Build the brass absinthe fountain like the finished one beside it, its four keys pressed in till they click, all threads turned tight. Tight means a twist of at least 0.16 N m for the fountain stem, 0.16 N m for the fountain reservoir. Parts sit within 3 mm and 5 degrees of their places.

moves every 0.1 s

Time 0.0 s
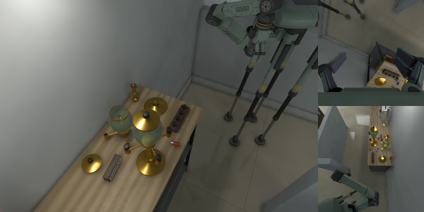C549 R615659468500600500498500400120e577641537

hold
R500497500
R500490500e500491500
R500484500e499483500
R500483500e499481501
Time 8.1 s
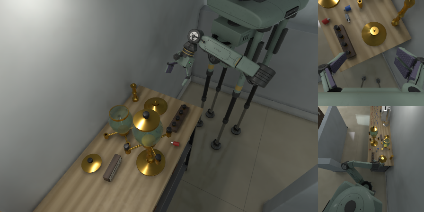C549 R517691453461587469438500578120e615661429

B549486567
B544487560
B539488552
B533489545
B527491538
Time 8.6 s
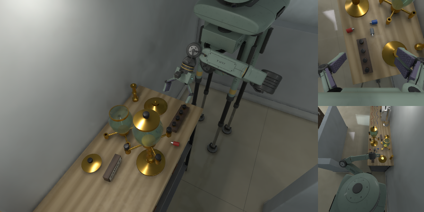C549 R517691421468587461423500563120e619661418

B521493529
B515495520
B507497510
hold
hold
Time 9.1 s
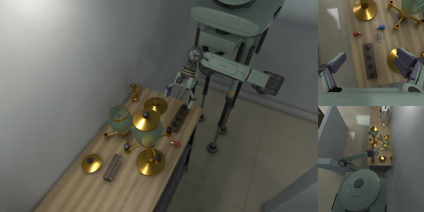C549 R518691414470587460420500559120e620661415

hold
hold
R499506495500499500460
R497512490499497501460
R495520483499495501460
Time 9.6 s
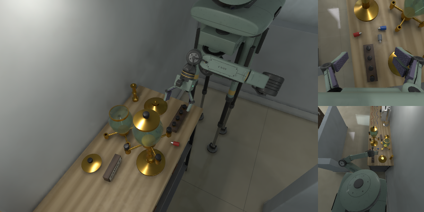C549 R517694411471586458418500557109e620662415

R494526479498494501460
R495527482498495501460
R497524488499497501460
R498518494499498501460
R500512498500499501463
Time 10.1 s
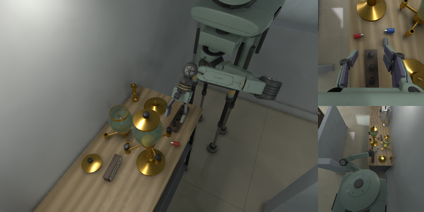C549 R515707404473585454414500551064e619666413

R500506500500500500500
hold
hold
hold
hold
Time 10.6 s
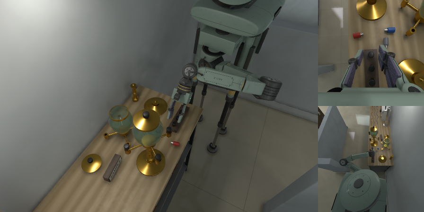C549 R515708404473585455414500551041e619667412

R500506499500499500500
R499513498500498500500
R499518498
R500519499500500500471
R500515500
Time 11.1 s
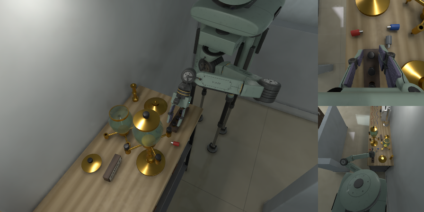C549 R515715403474585454413500550041e619669411

R500510501
hold
R500501500
hold
hold
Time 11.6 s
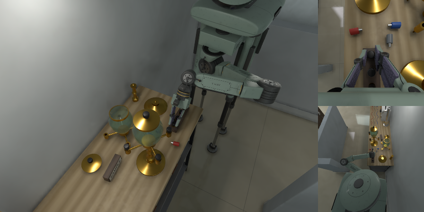C549 R515717403474585454413500550021e619670411

R500492500
R499483500
R496479500500502500500
R490480501500505500500
R478481501500510500500
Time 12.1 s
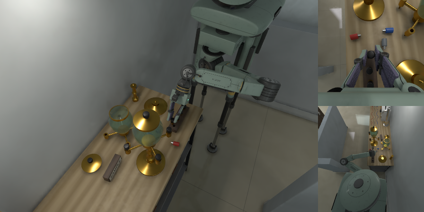C549 R512708403471585456416500555020e618667411

R467483501500516500500
R457486501500521500500
R452490502500524501500
R450496502500525501500
R452501502500524501500
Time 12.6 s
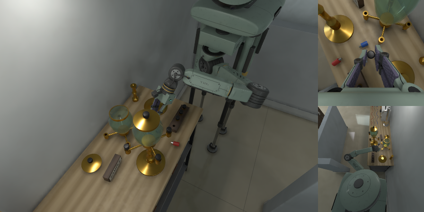C549 R490703404458585470442500581020e602668403

R460505502499520501500
R470508502499516501500
R481508501500510501500
R490508500500505500500
R496505500500502500500
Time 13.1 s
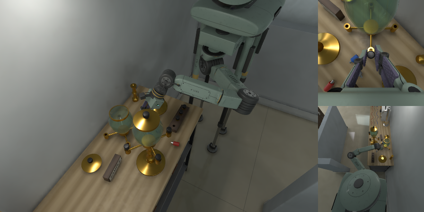C549 R475707405451585481465500594020e592673399

hold
hold
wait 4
R499500500
R497500499
R495500498
